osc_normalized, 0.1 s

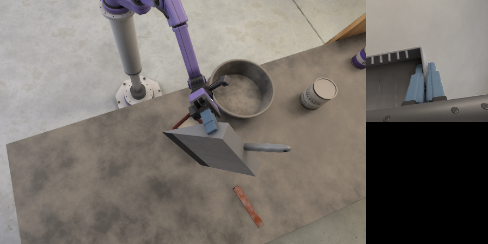R 749 91 1232, 88 -20 42, -46 -45 76, 7. Camera 899 -91 1848, -30 18 -94, 36 93 6

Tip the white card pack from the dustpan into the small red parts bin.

[0.019, 0.079, 0.013, -0.113, -0.004, 0.042, 1.00]
